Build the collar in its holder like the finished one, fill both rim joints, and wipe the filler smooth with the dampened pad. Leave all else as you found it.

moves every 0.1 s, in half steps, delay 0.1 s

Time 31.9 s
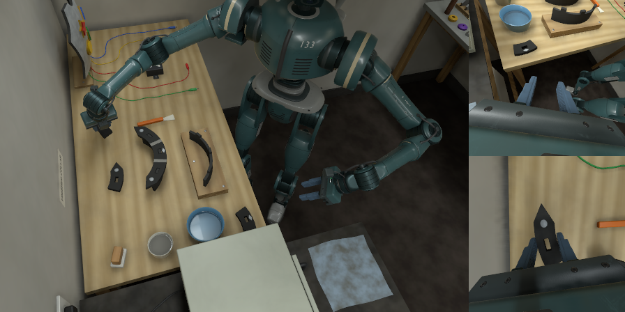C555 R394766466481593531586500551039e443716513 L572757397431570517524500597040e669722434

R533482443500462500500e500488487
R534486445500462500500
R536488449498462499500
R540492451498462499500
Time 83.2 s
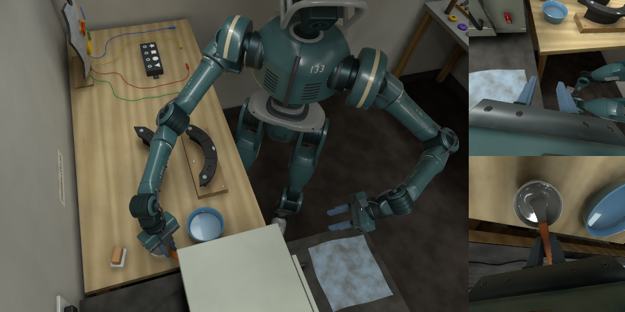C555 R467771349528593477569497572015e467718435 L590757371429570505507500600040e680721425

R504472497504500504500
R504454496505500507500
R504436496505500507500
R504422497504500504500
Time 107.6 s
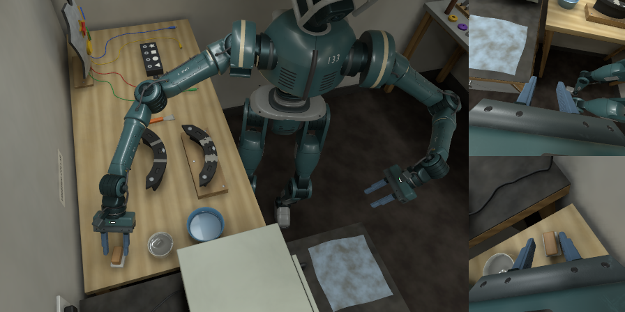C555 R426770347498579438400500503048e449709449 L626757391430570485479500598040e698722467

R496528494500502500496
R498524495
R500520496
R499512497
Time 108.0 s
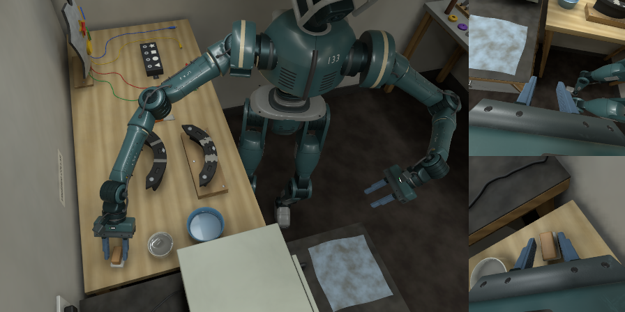C555 R425776345497579439400500504044e453713445 L626757391430570485479500598040e698722467

hold
R500500500
R500500500500500500460
R500500500500500500460
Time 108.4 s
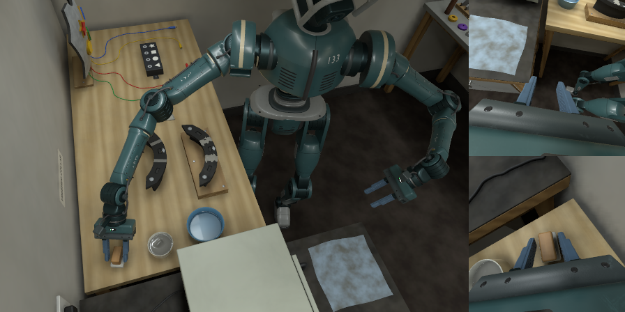C555 R425778345497579439400500504044e454713445 L626757391430570485479500598040e698722467

R500500500500500500460
R500500500500500500465
hold
hold
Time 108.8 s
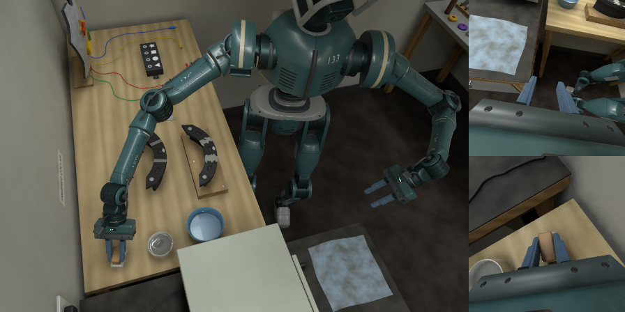C555 R425778345497579439400500504025e454713445 L626757391430570485479500598040e698722467

R500496500
R500482500
R500466500
R500464500
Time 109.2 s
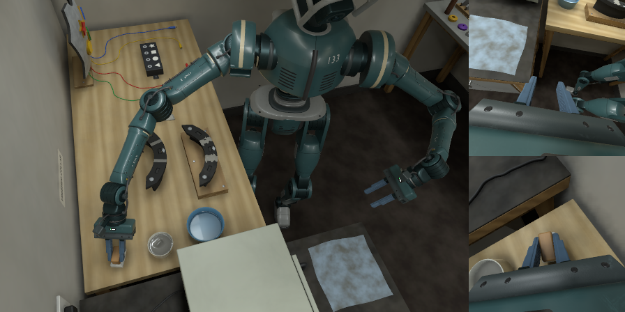C555 R425775345497579439400500504024e452711446 L626757391430570485479500598040e698722467

R500470500
R500482500
hold
hold
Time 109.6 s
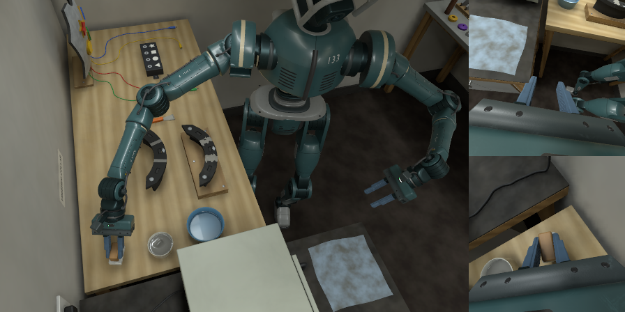C555 R425770345497579439400500505024e451709447 L626757391430570485479500598040e698722467

hold
R513470504
R530442511500502500500
R556436526501506498500
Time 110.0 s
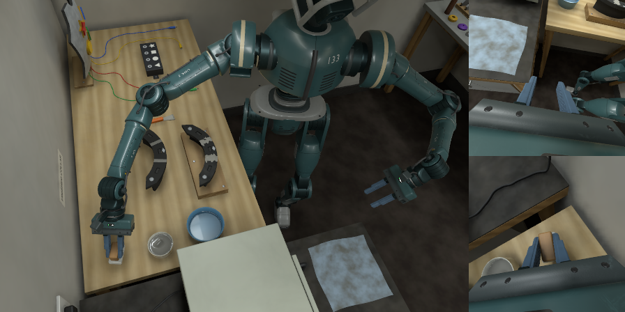C555 R427766345497579439400500505024e448706450 L626757391430570485479500598040e698722467

R580446537499508497500
R595460542499508497500
R600474542501508498500
R603486544501508498500
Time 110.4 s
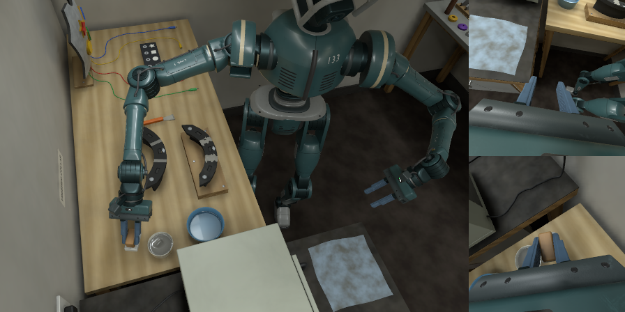C555 R441756352494579439400501510024e443701459 L626757391430570485479500598040e698722467

R605492545502510496500
R605500545502510496500
R603506544501510498500
R603512544499508497500e506510487
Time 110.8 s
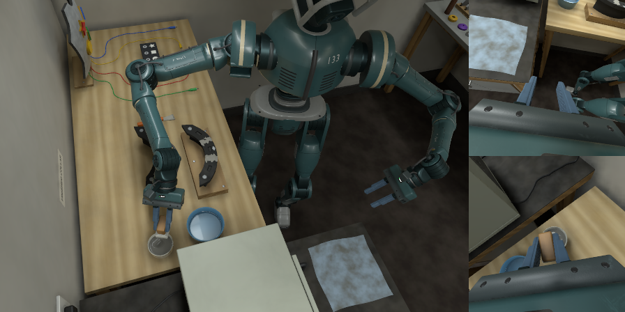C555 R465754362490579440402501518024e442701462 L626757391430570485479500598040e698722467

R598518542499508497500e511514478
R584524537501508498500e512520475
R571530533501508498500e514524476
R551530523
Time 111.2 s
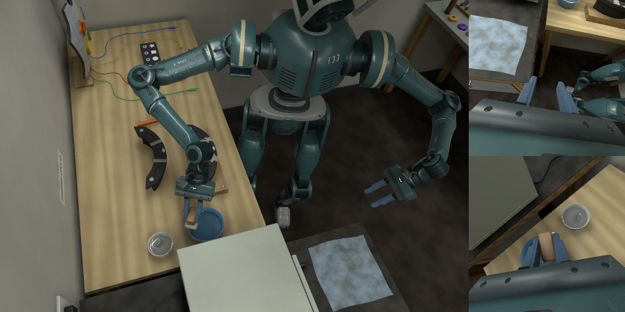C555 R485759370487579440403502524024e444704458 L626757391430570485479500598040e698722467

R535528515501502498500
R519518507
hold
hold
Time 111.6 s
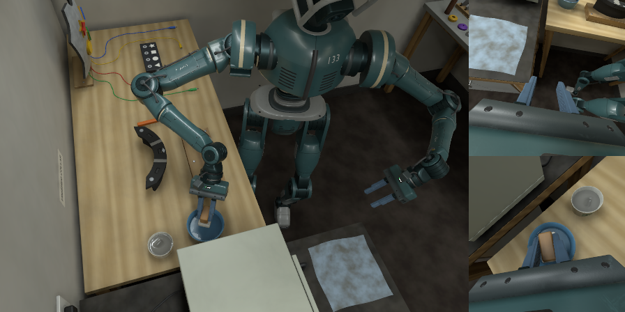C555 R491764373486579441403502525024e446707456 L626757391430570485479500598040e698722467

hold
hold
hold
R497500501
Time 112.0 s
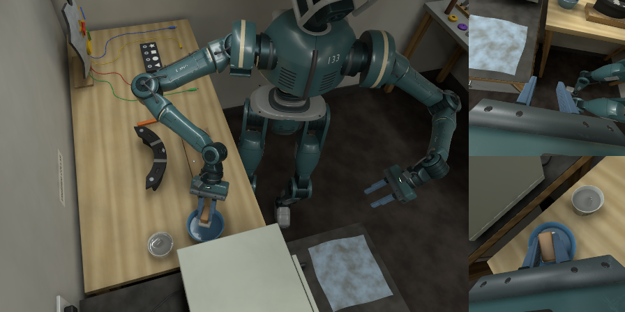C555 R491764373486579441403502525024e446707456 L626757391430570485479500598040e698722467

hold
hold
hold
R501522498
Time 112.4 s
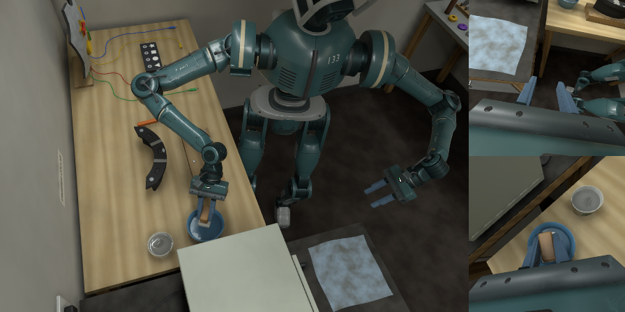C555 R491764373486579441403502525024e445707456 L626757391430570485479500598040e698722467

R501542494501500503500
R502552492
R499546493
R499530497
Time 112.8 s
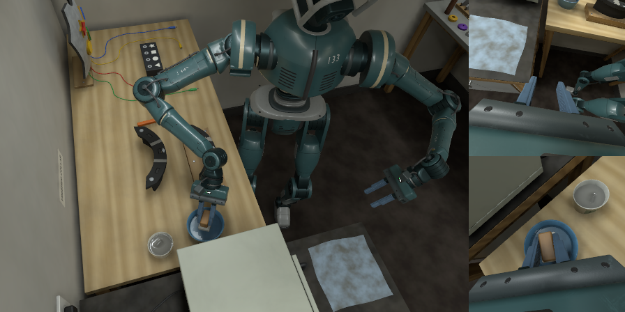C555 R491772372485580441403501525024e448711454 L626757391430570485479500598040e698722467

R500514500
hold
R500502500
hold
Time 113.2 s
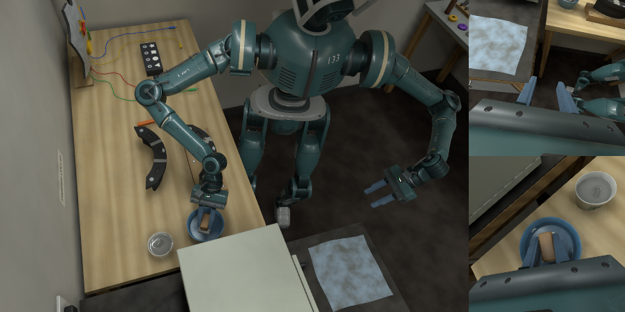C555 R491775371485580441403501525024e448712454 L626757391430570485479500598040e698722467

R500500500
R500494500
R500486500
R500476500
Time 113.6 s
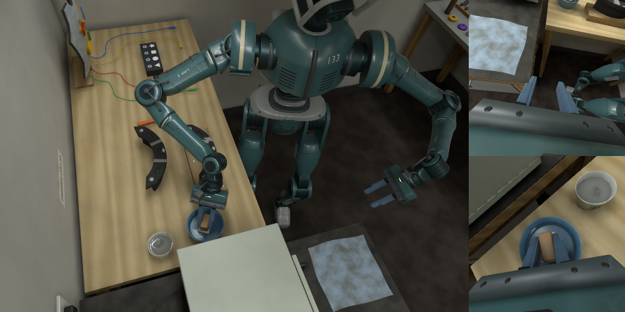C555 R491775371485580441403501525024e448712454 L626757391430570485479500598040e698722467

R500470500
R498464499
R498464499
R500476500
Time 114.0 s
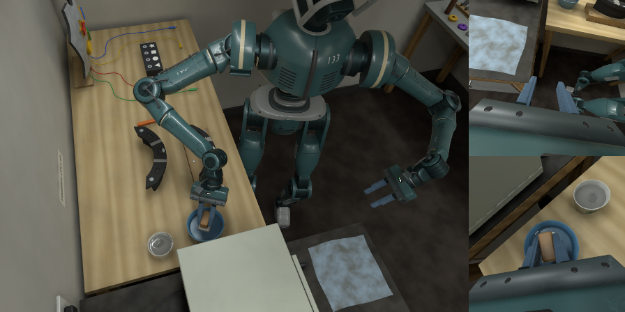C555 R491769371485580441403501525024e447710455 L626757391430570485479500598040e698722467

hold
hold
hold
R500476500
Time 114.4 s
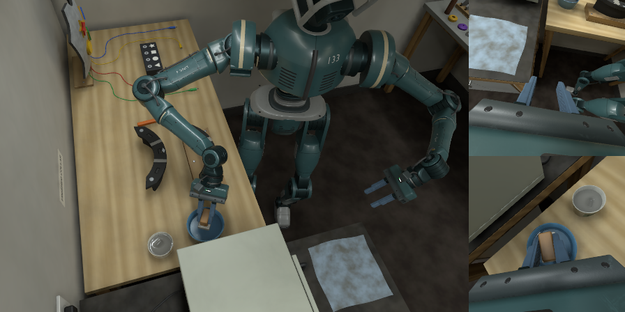C555 R491766371485580441403501525024e446709455 L626757391430570485479500598040e698722467

R498450499
R498436499e496472496
R500438500501500503500
R498448499
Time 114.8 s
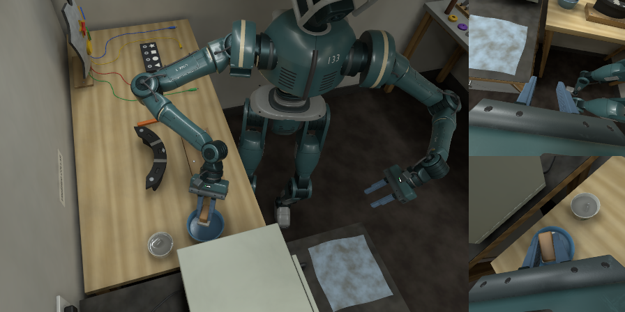C555 R491757372486580441403501525024e445705455 L626757391430570485479500598040e698722467

R498462499500500500500
R498480499
hold
hold
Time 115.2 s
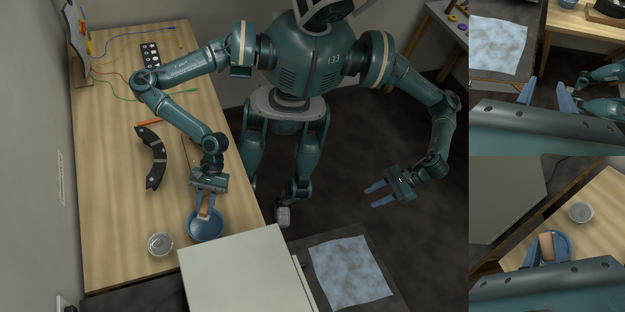C555 R491749371485580441403501525024e445702455 L626757391430570485479500598040e698722467

hold
hold
hold
R502502501
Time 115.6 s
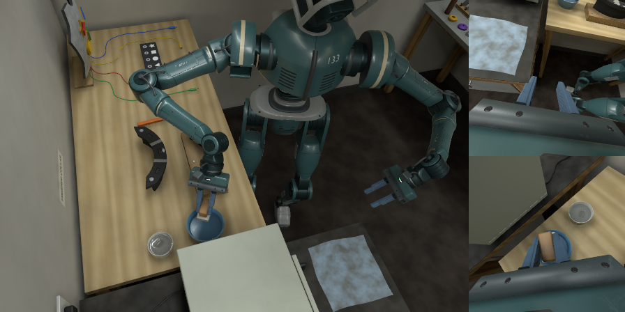C555 R491749371485580441403501525024e445702455 L626757391430570485479500598040e698722467

hold
hold
hold
B498502497
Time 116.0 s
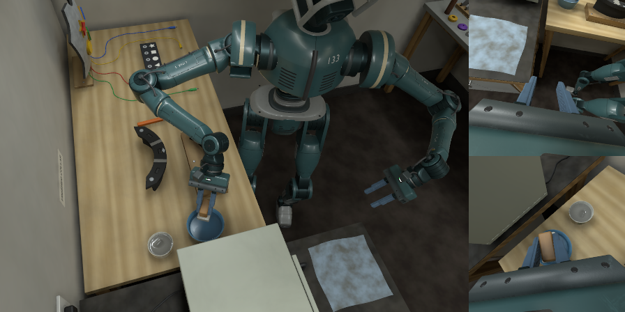C555 R491749372485580441403501525024e445703455 L626757391430570485479500598040e698722467

B494506487
B489514474
B484521461
B479528451
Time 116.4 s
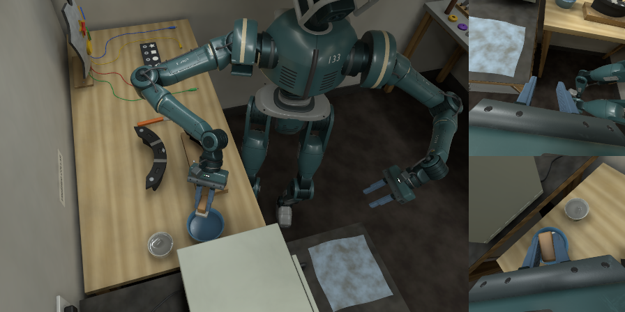C555 R489749377483580442404501529024e446703462 L625757392430570488483500599040e699722465

B475532443
B473535437
B473535436
B474535437
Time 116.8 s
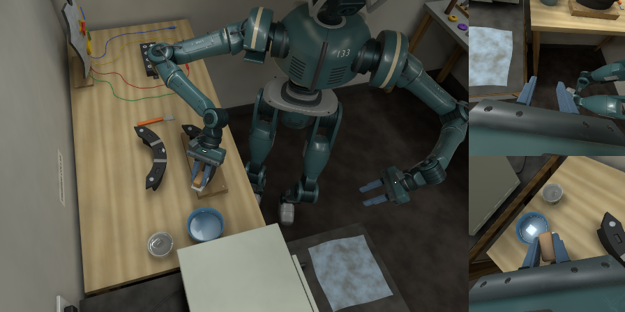C555 R484749401474580445410501544024e456703492 L621757394429570499499500600040e706722453

B476532442
B479528449
B483522460
B489515472
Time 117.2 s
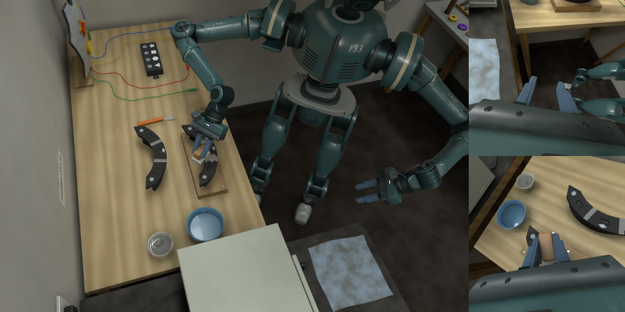C555 R484749430464580451420501560024e475703526 L617757397430570513518500598040e712722438

B494508485
hold
hold
hold
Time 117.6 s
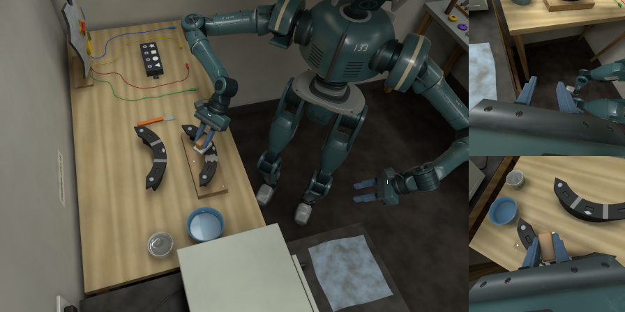C555 R485749436462580453423501563024e478703530 L616757397430570516522500598040e712722436

hold
hold
R493504532499504497500
R487510563496506496500
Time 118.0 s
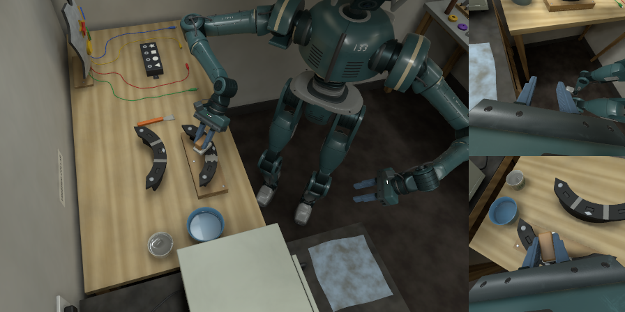C555 R484749435462580453423501563024e477703530 L616757397430570515522500598040e712722436

R483512579495508493500
R484512577496508494500
R489510564498506495500
R492508547497506496500
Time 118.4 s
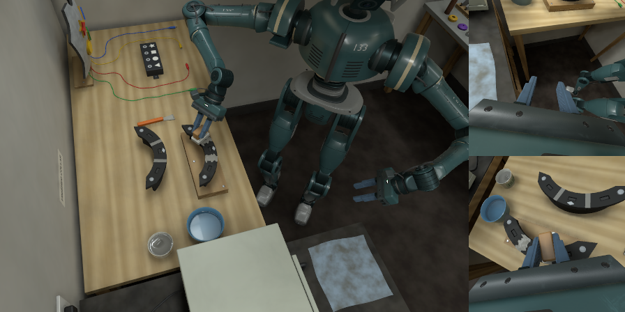C555 R481751450462579452426506567024e478698546 L616757397430570515522500598040e712722436

R494504526
hold
hold
hold
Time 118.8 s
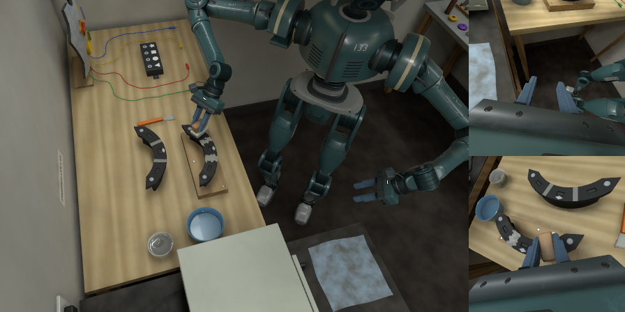C555 R480752456462579452428508569024e480694553 L616757397430570515522500598040e712722436

hold
hold
R498498499
hold
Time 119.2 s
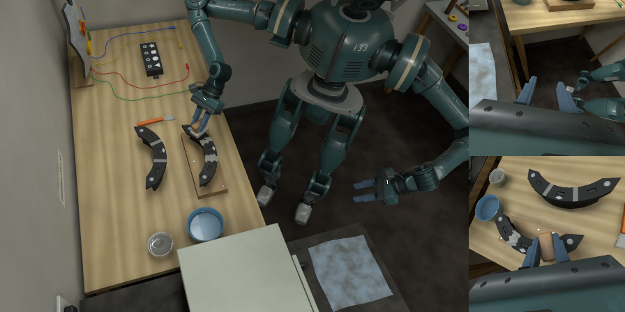C555 R480752456462579452428507569024e480694553 L616757397430570515522500598040e712722436

hold
hold
R499512502
R501524503502502501500
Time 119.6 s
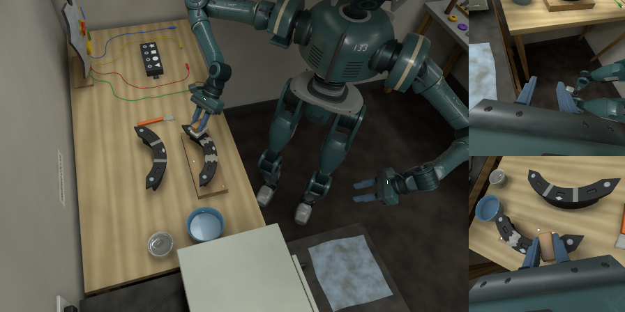C555 R480752456462579452428507569024e480694553 L616757397430570515522500598040e712722436

R501528503502504501500
R504524500500506500500
R517514484500512500500
R532506467501518498500
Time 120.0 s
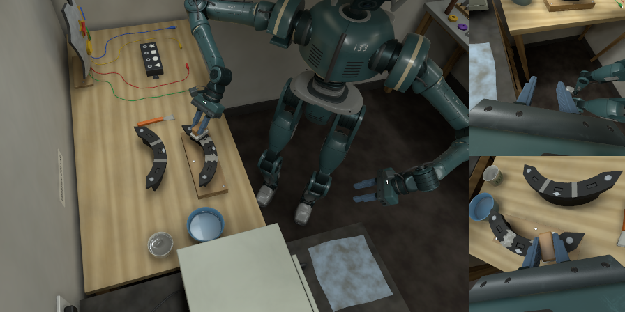C555 R480757456460579454430506571024e480696551 L616757397430570515522500598040e712722436

R540506451501522498500
R538506445501526498500e495548406
R535506442499526497500e503540399
R529504441499526497500
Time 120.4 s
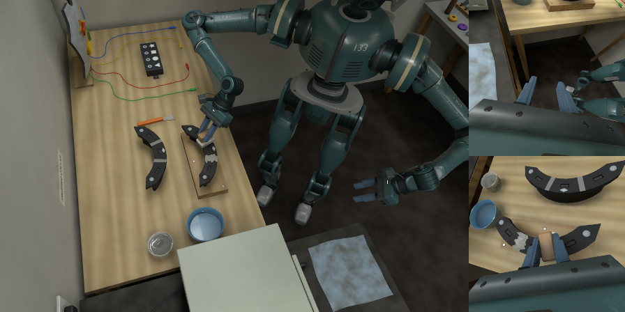C555 R487757448453579461442506581024e478705535 L616757397430570515522500598040e712722436

R522504437500526500500
R517504435500524500500
R510504434498524499500
R503504435498524499500
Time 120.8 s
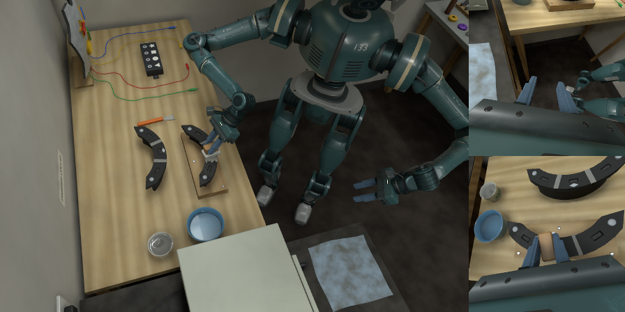C555 R491757435446579470458505591024e481712515 L616757397430570515522500598040e712722436

R499504444498522499500
R499504457501516498500e518494446
R493504488513502502500e504476469
R488504519521490506500e494476495
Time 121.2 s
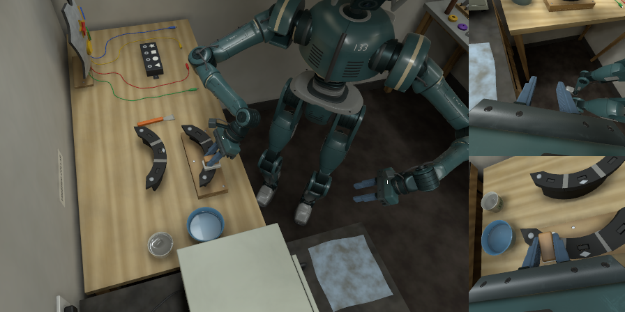C555 R492757424442579479473505596024e487714500 L616757397430570515522500598040e712722436

R490502547517480506500
R499502562508474502500
R499504571504474500500
R494504571503474499500
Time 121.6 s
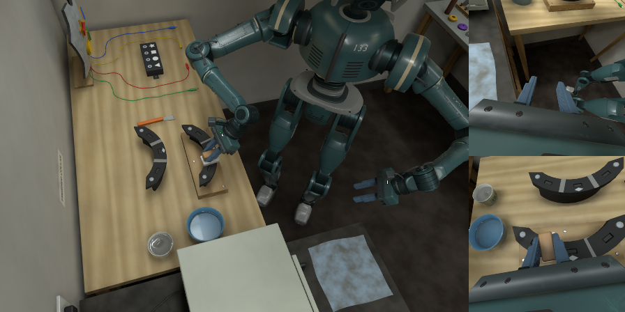C555 R490757431442579480461495592024e483710505 L616757397430570516522500598040e712722436

R485502566503474499500
R477502565503472499500
R472502562503472499500
R469502558503474499500
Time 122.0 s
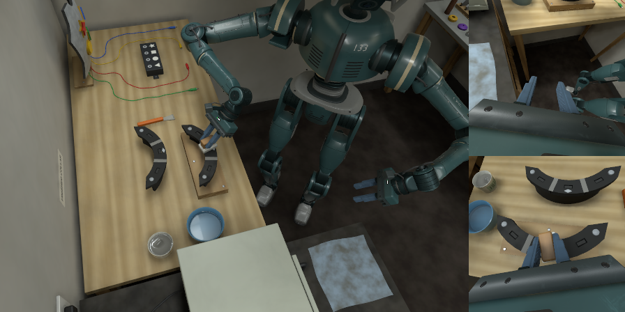C555 R487757447448579468441495581024e478704531 L616757397430570516522500598040e712722436

R469502549502478501500
R474500539500482500500
R488486523
R510470512499500497500
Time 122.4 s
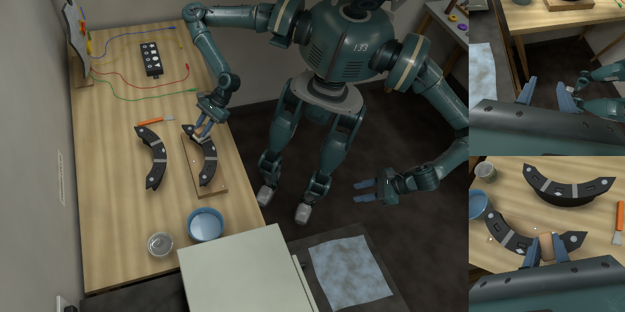C555 R481757456454579461430494571024e478698546 L616757397430570516522500598040e712722436

R540460504497508496500
R562466506496514496500
R561474503494514495500
R544484502496510496500
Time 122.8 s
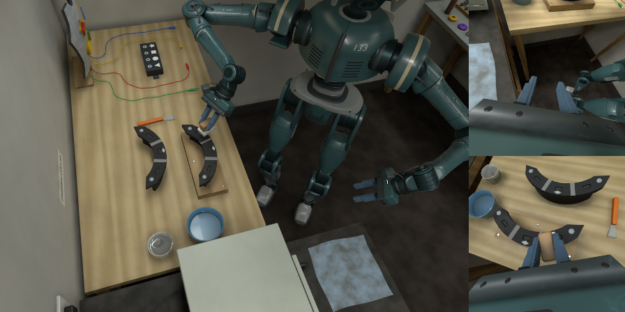C555 R491750458453580462435498576024e478699541 L616757397430570516522500598040e712722436

R521492502
R506496501500502500500
hold
hold
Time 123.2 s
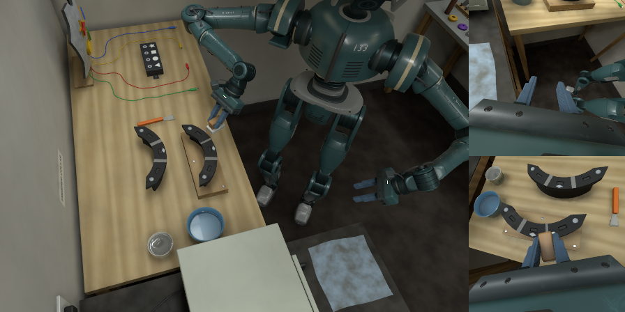C555 R495748458453580462437500578024e478699539 L616757397430570515522500598040e712722436

R477510497498494499500
R453518497498490499500
R438524499500488500500
R439524497500488500500
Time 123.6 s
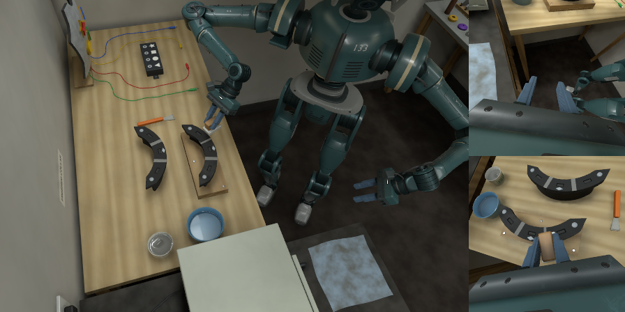C555 R488750458455580460434501575024e478697546 L616757397430570515522500598040e712722436

R454526498498490499500
R476526499498494499500
R489526499
R496524498
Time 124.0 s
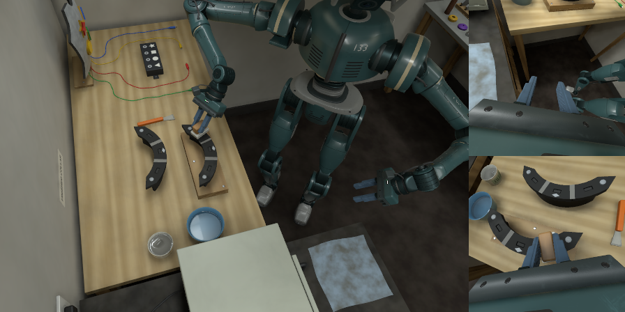C555 R480755457458580457429502571024e479696550 L616757397430570515522500598040e712722436

R501526498503500499500
R502530501
R500538500502500496500
R498542499
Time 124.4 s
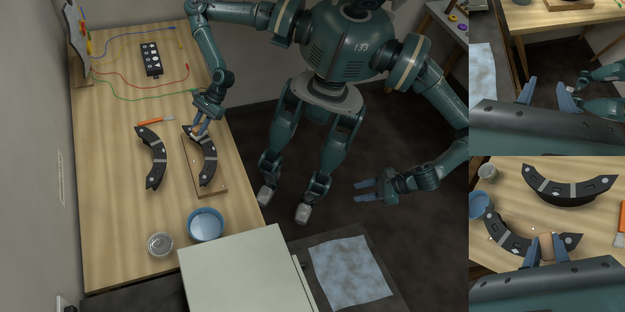C555 R480758457457579456429500571024e479697549 L616757397430570515522500598040e712722436

R497544501
hold
hold
R499542502
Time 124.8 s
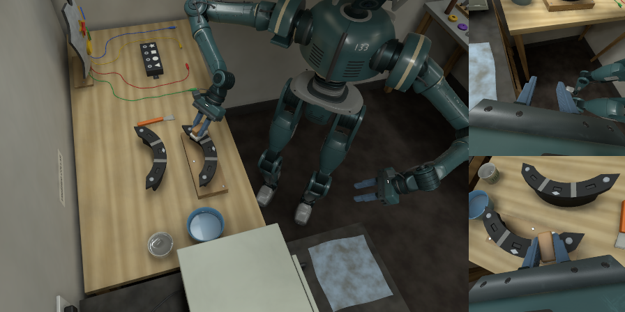C555 R480759457456578456429500571025e479697548 L616757397430570515522501598040e712722436

R499546502
R497552501
R497558501
R498556499
